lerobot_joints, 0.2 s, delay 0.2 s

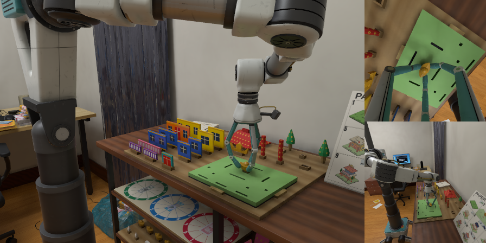R joints 79 55 -103 95 -99 68 43, 488 -249 52, 1 1 -100, -100 0 -1, 27, tips 0 -19 199, 18 10 199, -17 10 199. Torso joints 461. Base. Camera -210 -776 432, 62 74 -26, 76 -65 -4
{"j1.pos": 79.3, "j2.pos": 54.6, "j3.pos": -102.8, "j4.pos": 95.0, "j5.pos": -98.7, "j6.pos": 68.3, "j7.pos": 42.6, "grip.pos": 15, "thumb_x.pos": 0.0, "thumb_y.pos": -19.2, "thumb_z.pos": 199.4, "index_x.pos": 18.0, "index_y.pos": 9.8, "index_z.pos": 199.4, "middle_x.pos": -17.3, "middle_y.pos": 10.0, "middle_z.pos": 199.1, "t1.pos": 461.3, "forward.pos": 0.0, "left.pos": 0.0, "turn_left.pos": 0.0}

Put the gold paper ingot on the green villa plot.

{"j1.pos": 78.8, "j2.pos": 54.4, "j3.pos": -102.9, "j4.pos": 94.7, "j5.pos": -99.0, "j6.pos": 67.8, "j7.pos": 42.7, "grip.pos": 7, "thumb_x.pos": 0.0, "thumb_y.pos": -13.1, "thumb_z.pos": 197.4, "index_x.pos": 13.1, "index_y.pos": 5.3, "index_z.pos": 197.9, "middle_x.pos": -11.9, "middle_y.pos": 4.8, "middle_z.pos": 197.2, "t1.pos": 461.3, "forward.pos": 0.0, "left.pos": 0.0, "turn_left.pos": 0.0}
